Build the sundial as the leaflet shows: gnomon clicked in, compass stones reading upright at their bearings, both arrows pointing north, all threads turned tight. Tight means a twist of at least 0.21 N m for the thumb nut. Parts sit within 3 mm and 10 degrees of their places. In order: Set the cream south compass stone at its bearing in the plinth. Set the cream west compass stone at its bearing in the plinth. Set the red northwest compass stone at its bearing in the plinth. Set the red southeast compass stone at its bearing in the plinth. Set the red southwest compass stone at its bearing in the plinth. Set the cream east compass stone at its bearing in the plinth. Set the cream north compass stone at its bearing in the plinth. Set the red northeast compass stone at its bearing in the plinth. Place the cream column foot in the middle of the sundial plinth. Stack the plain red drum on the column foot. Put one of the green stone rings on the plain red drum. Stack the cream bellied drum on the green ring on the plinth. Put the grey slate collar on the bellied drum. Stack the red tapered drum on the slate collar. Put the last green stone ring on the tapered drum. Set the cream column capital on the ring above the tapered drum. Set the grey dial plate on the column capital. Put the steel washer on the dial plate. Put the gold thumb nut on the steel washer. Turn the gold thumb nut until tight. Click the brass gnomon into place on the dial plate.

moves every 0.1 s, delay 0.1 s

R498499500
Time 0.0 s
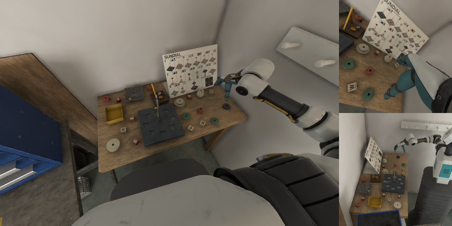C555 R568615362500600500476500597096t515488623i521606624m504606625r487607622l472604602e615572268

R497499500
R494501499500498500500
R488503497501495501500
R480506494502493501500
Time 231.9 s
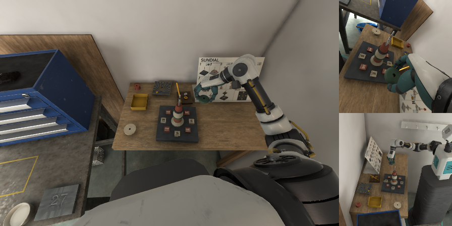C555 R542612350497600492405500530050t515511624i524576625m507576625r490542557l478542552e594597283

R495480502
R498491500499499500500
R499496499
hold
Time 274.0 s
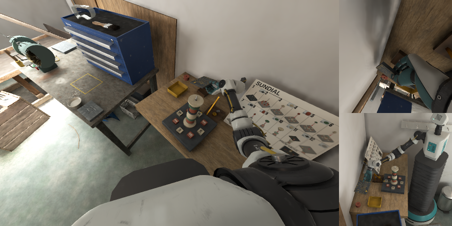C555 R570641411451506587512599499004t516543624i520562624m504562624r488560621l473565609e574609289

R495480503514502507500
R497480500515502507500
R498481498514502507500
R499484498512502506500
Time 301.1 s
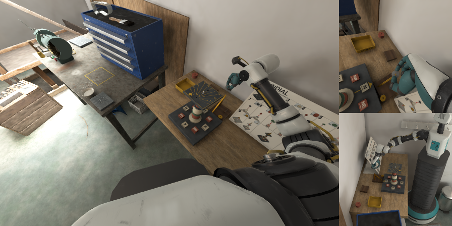C555 R578616372471595490521517596008t518530607i518561607m506545565r490542558l478541552e603589277

R460467481488482513500
R459473475491482512500
R457478472494481509500
R459484470498481506500
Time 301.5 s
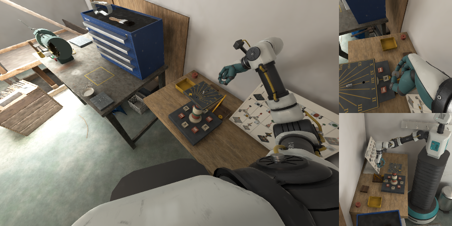C555 R562603364461586468493532594008t518530607i518561607m506545565r490542558l478541552e599588285

R461488472500483504500
R466493475501485503500
R470495479502487502500
R476498483502489502500
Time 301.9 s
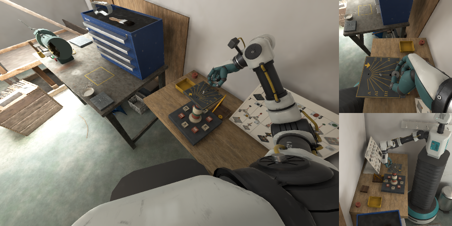C555 R545598352466584457466531588008t518530607i518561607m506545565r490542558l478541552e597590286

R480500486501492502500
R485503489501494501500
R489505492501496501500
R494504496
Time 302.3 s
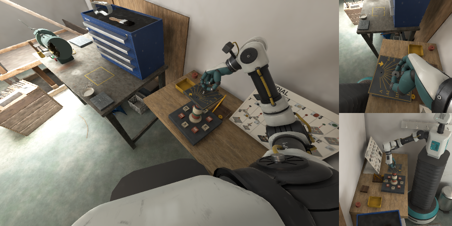C555 R539599347470584456456529585008t518530607i518561607m506545565r490542558l478541552e595593286

hold
hold
hold
hold
hold
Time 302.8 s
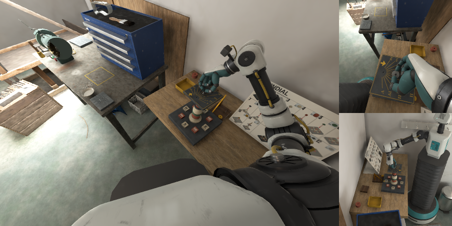C555 R538600347469584455455528585008t518530607i518561607m506545565r490542558l478541552e595593285

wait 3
R498500500
R498502500
R498504501
R499504500
R499504500
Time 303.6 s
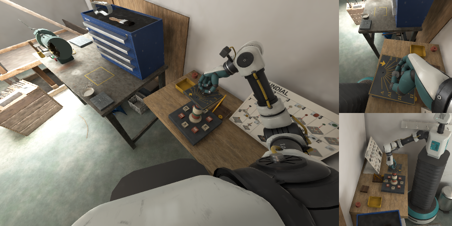C555 R538601347469584455455528585008t518530607i518561607m506545565r490542558l478541552e595594285

R499504499
R498503499
hold
R499498499
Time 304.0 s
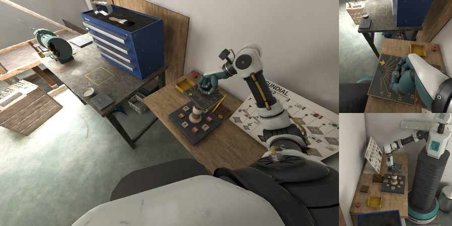C555 R538603347469584455455528585008t518530607i518561607m506545565r490542558l478541552e595595285

hold
hold
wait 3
Ri500498500
Rt500501499i500499500
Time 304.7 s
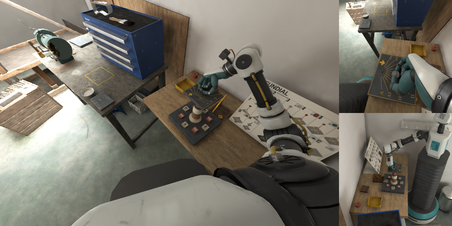C555 R538603347469584455455528585008t518530607i518561607m506545565r490542558l478541552e595595285

Rt500499500i500501500
Rt500497500i500503499
Rt500494501i500505499
Rt499490500i499511500m500499504r500499503l500499502
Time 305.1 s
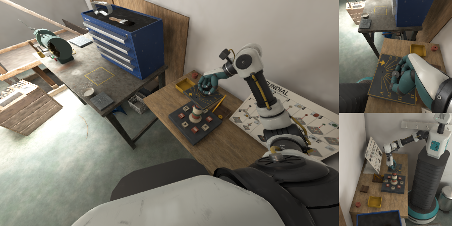C555 R538603347469584455455528585012t518527607i518564607m506545565r490542558l478541552e595595285

R498497500t499493499m500500506r500497503l500499504
R499496500i498509501m500499507r500499506l500499503
R500490500m500500505
R501483500501499499500i499500500m500500503l500500502
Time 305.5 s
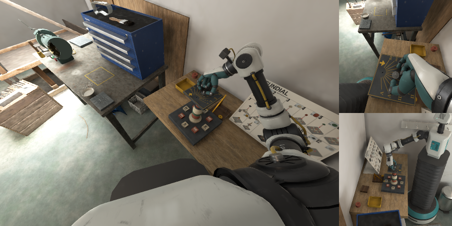C555 R538602347469584455455528585024t517520607i516575608m506544572r490540562l478540556e595595285

R506477503504497498500i500498500m500500502r500500502
R512475507506495497500r500500502
R520479511509492496500l501500502
R525485513510491496500
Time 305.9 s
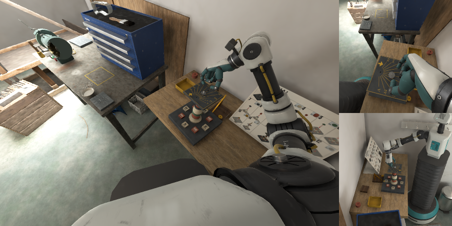C555 R543593350475588460450523583023t517520606i516574608m506543574r490540566l478540558e597589288

R522491511509492497500
R515494507506494498500
R507496503504497499500
hold
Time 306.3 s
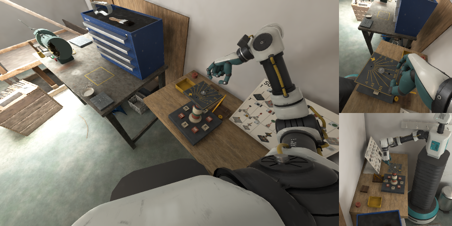C555 R550591353481592467444518581023t517520606i516574608m506543574r490540566l479540559e599585288

hold
hold
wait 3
Rt500498504i499503506
Rt501491513i498513514
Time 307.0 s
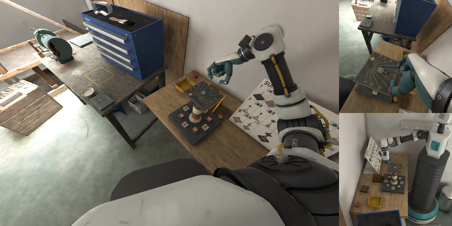C555 R550591354481593467444517581023t517520607i516574608m506543574r490540566l479540559e600584287

Rt502480517i499524516
Rt498472511i500526508
Rt498478504
Ri501507499
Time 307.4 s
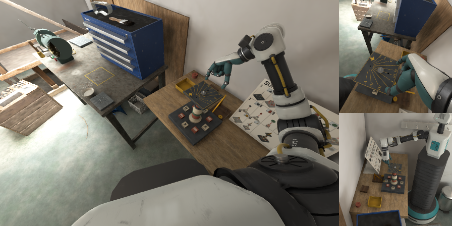C555 R550591354481593467444517581062t517496624i515602624m506543574r490540566l479540559e600584287

Rt499496499
hold
Rt499499500
hold
hold
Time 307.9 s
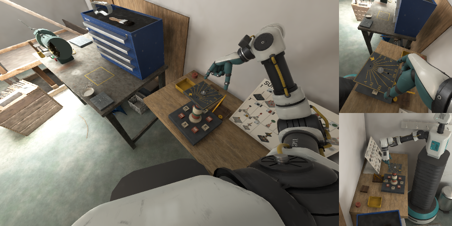C555 R550591354481593467444517581072t515488623i515606624m506543574r490540566l479540559e600584287

hold
R505503504502504499500t500513502i499487502
R513510510503507498500t500516502i499483502
R521520514505505497500t500514501i500485501
R524529515505500496500t500509500i500490500
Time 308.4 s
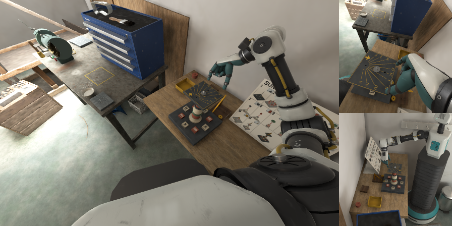C555 R555595357481594472449515585049t515503625i515590626m506543574r490540566l479540559e603583284

R524537513505494495500t500509500i500490500
R521542509505489494500t500511500i500489500
R518545503505489493500t500509500i500490500
R516546498505491493500t500508500i500495500
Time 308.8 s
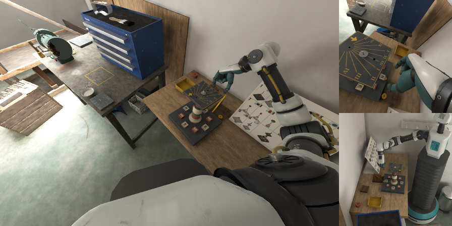C555 R565612361491597477441514579031t515514625i515577626m506543574r490540566l479540559e602588281

R515546495504492495500t500500499i500496499
R516546493502492497500t501505499i501492499m500500497r500500497l500500498
R516545490502492499500t500500499i500498500m500500501r499500500l500500501
R517544488504492500500t500505500i500496500m500500499r500500499l500499500
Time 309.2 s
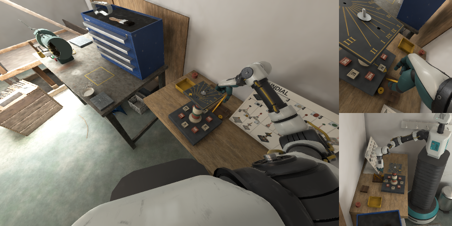C555 R572631359498598480433514573023t515518624i516571625m506543573r490540564l479540558e603591275

R518542486506491502500t500501500i500504500m500500502r500500502l500500501
R517539485508492502500i500503500
R515535486508493502500l500500501
R512530488507494502500
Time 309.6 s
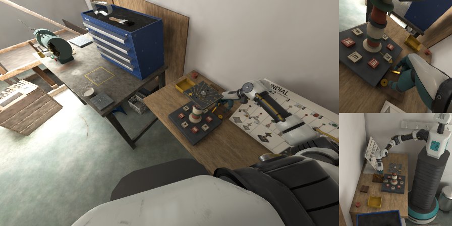C555 R579648354498599489425506566024t515520624i515574625m506543574r490540566l479539559e608588267

R508523492506496502500
R504516495504498501500
R501508497
hold
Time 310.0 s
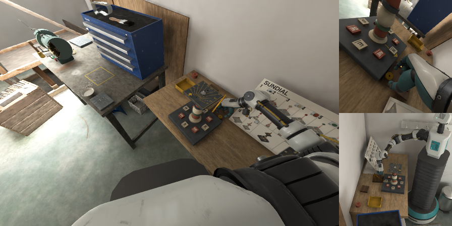C555 R581655352496600495422500563024t515520624i515574625m506543574r490540566l478539560e609588264

hold
R499498500
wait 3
R497504498502503498500
R496509497504505497500
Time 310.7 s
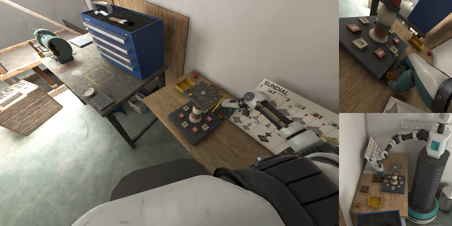C555 R581656352496600495422500563024t515520624i515574625m506543574r490540566l478539560e609589263

R496512496504506497500
R497510497503504498500
R497506498
hold
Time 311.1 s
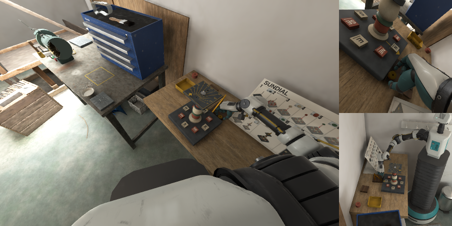C555 R580660351499600500427500568024t515520624i515574625m506543574r490540566l478539560e609591260

hold
R499499500
hold
Rt500505500i500496500
hold
Ri500496500
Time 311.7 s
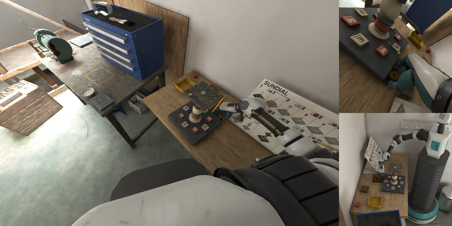C555 R580661351500600500427500568023t515520624i515573625m506543574r490540566l478539560e608591260

Rt500503500i500496500
Rt500503500i500496500
Ri500495500
Rt500503500i500495500
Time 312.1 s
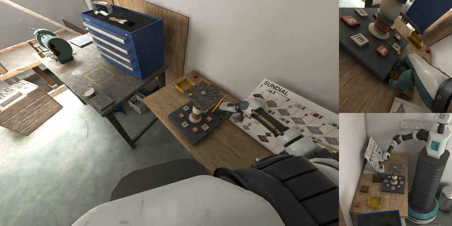C555 R580661351500600500427500568015t516526624i516568625m506543574r490540566l478539560e608591260

Rt499503500i499498500
Rt500502500i500497499
Rt500507498i501492497m500500498r500500498l501500498
Rt501512497i502487496m500500497r500500497
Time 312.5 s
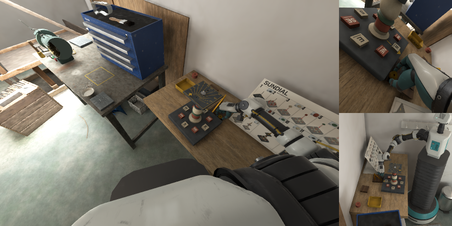C555 R580661351500600500427500568013t515527624i515566625m506543574r490540566l478539560e608591260

Rt501514496i502487496m500500497r500500497l501500497
R498495500m500500497r500500497l501500497
R497488502499500499500m500500497r500500497
R495479504498500498500m500500497r500500497l500500498
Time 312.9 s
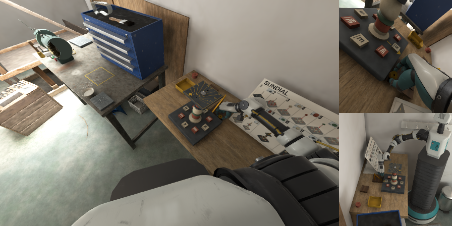C555 R580659351500600499427500568011t515528624i516564625m506543570r490540562l479539556e609590260

R492469507497499497500m500500497r500500497l500500498
R488459510495498495500
R484450514493497494500m500500497r500501497l500501498
R481444515493496493500
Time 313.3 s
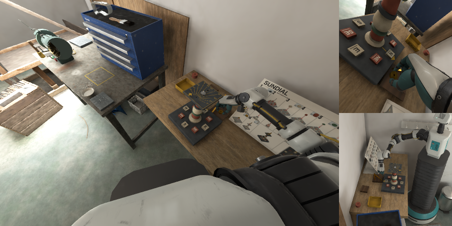C555 R576645355506600493425509566011t515528624i516564625m506544567r491540559l479540554e608588266

R480442515496494493500m500500497l500501498
R481442513500490493500t502513497m500501498r499501498
R481442511506485495500
R480442507509482499500
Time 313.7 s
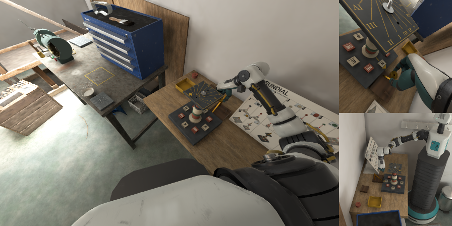C555 R570622360516599494418516556012t516528624i516564625m506544564r490541556l479541552e602591277

R479442504510482505500m500501499r500502499l500501499
R476444500505485512500
R472447496498490519500
R467456490494490518500
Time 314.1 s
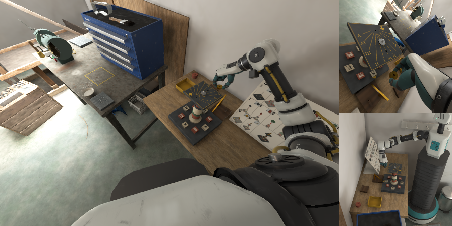C555 R561602362505600505408503539012t516528624i516564625m506545563r490543556l478541551e603585282

R463468482495485511500
R462480477498483503500
R466490476500486497500
R472497478500490495500
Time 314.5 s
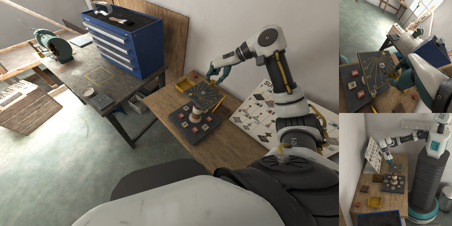C555 R547591355493600499402493521012t516528624i516564625m506545563r490543556l478542551e599584288

R477501482500493495500
R483504486500496497500
R488508490500497498500
R493507494
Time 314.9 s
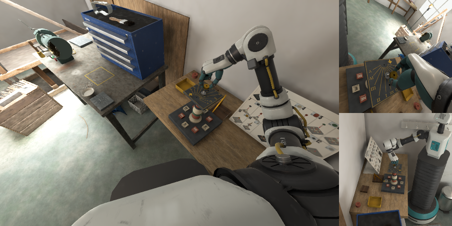C555 R539592348499600499401499512012t516528624i516564625m506545563r490543556l478542551e593590291

R496503497
hold
hold
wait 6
R499499500500500499500t500514496
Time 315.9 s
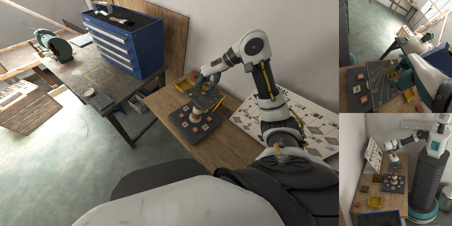C555 R538594347499600499401499511012t516528624i516564625m506545563r490543556l478542551e592592291

R498501500500500497500
R497503499500500497500
R498503499
R499502499
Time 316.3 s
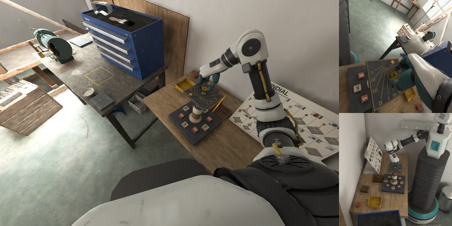C555 R538596347502600499401502511012t515528624i516565625m506545563r490543556l478542551e590594292

hold
hold
hold
hold
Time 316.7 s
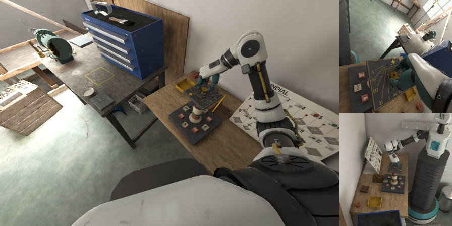C555 R538596347502600499401502511012t515528624i516565625m506545563r490543556l478542551e590594292

hold
hold
R499500499
R499502499t502514496i501488497
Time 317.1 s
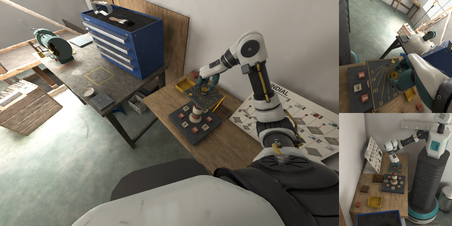C555 R538596347502600499401502511012t515528624i516565625m506545563r490543556l478542551e590594291

R499504499
R499503499
hold
hold
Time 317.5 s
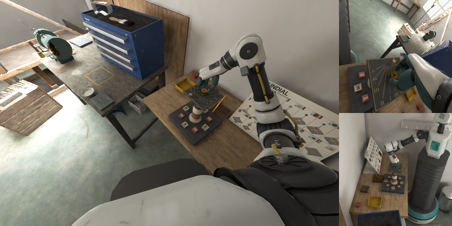C555 R538598347502600499401502511012t515528624i515565625m506545563r490543556l478542551e590595291

Rt501511497i502489497m500500501r500500501l500500501
Rt500498500i500502500m500500502r500499502
Rt499495500i500505500m500500503l500499502
Rt495497500i505504500r500499502
Rt489501500i511500500m500500502r500500502l501499502
Rt485506500i514495500m500500502r500500502
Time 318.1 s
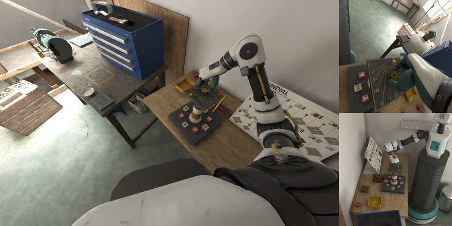C555 R538598347502600499401502511018t512524624i518569625m506545566r490542558l478541553e590595291

Rt487507500i512493500
Rt496509500i504491499m500500502r500500501l500500501
Rt506512499i497488498r500500501
Rt511515498i492485496l500500501
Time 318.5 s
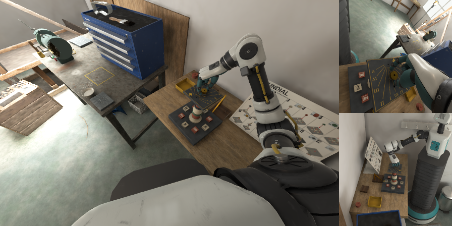C555 R538598347502600499401502511005t499532624i531560625m506545568r490542560l478540554e590595290

Rt514510499i494489497r500500501
R498498499i494490496
Rt514510498m500500501
Rt513511497i493490495
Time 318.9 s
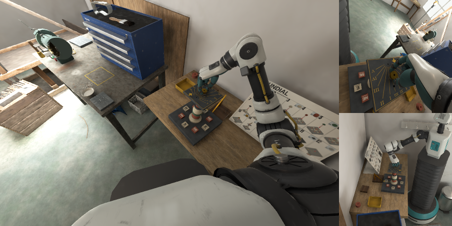C555 R538598347502600499401502511004t502533624i528558625m506545568r490542561l478540555e590595291

Rt513512496i493490495
Rt513513496i493489495l501500501
Rt512515495i494488495
Rt512516495r500500501
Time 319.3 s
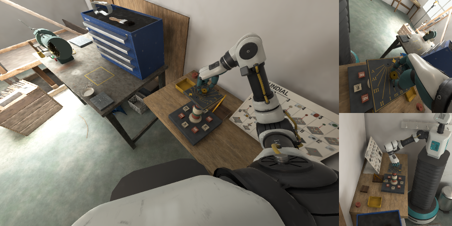C555 R538598347502600499401502511010t509528624i521563625m506545569r490542561l479540555e590595291

Ri497486496
Rt503501499i497502500
Rt501498499i498504500
Rt501496500i500505500
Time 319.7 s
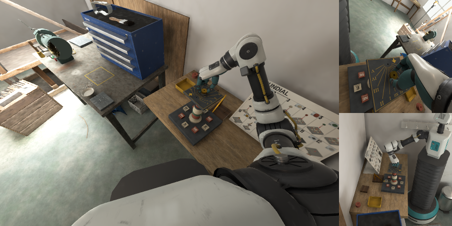C555 R538598347502600499401502511013t515527624i515564625m507545569r490542562l479540556e590595290

Rt498498500i503504500
Rt491500500i508501500
Rt485504500i513496500
Rt485507500i513493500
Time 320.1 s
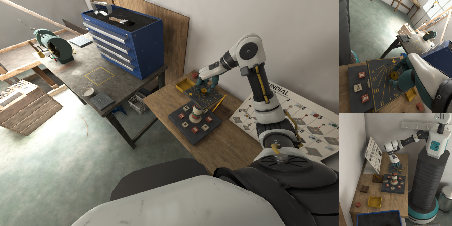C555 R538598347502600499401502511018t509524624i521569625m507545569r490542562l479540556e590595291

Rt493509500i508492500
Rt502511499i499490498
Rt510514498i493486496
Rt512515497i493486495
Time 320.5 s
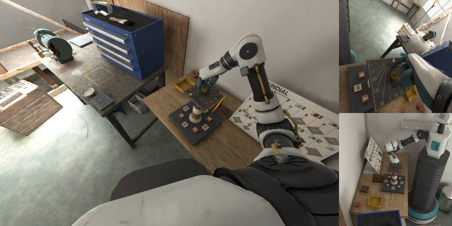C555 R538598347502600499401502511005t499532624i530560625m506545569r490542562l479540556e590595291

Rt513510499i494490497
Rt513509499i494490496
Rt514510498
Rt514512497i494489495
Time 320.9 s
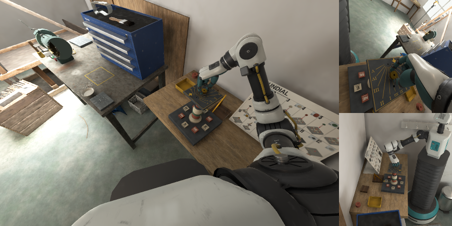C555 R538598347502600499401502511006t503532625i527560625m507545569r490542562l479540556e590595291

Rt514513496i494489495
Ri494488495
Rt512515495i495487495
Rt511516494i496486495
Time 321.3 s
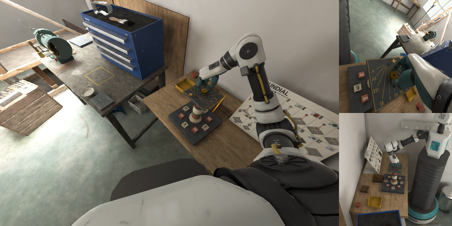C555 R538598347502600499401502511011t510528625i520563625m506545569r490542562l479540556e590595290

hold
Rt502499499i498503500
Rt500496499i499506500
Rt499497500i501506500
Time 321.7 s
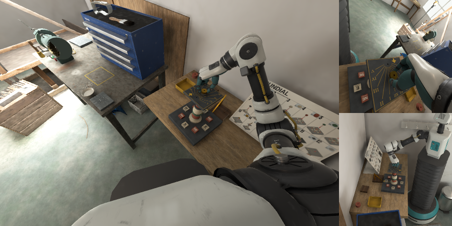C555 R538598347502600499401502511013t515527624i515564625m507545569r490542562l479540556e590595290

Rt493499500i506503500
Rt488503500i512498500
Rt485507500i514493500
Rt489508500i510492500
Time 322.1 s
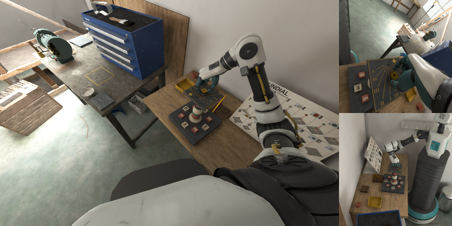C555 R538598347502600499401502511018t508524624i521569625m507545569r490542562l479540556e590595291

Rt498510500i503491499
Rt507513499i495488497
Rt512515498i492485496
Rt514510499i494489497
